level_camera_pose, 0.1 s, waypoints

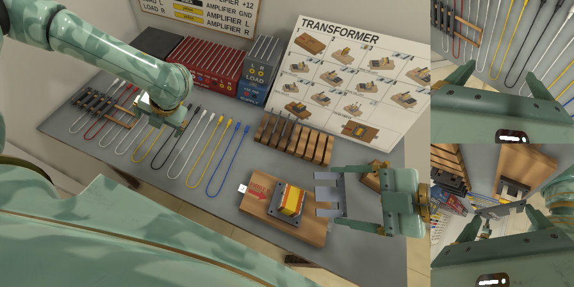R 266 422 121, -64 70 30, -2 38 -92, 95. L -165 471 342, -36 91 19, 87 40 -27, 110. Base. Head 25 60. Camera 575, 0 86 51, 100 0 0
R566606280436570530498538408095 L459618336464591519587540473110 B500500500 E500500

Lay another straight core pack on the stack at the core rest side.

R565622275436570530461503408085 L436618348455586524589542515110 E501500
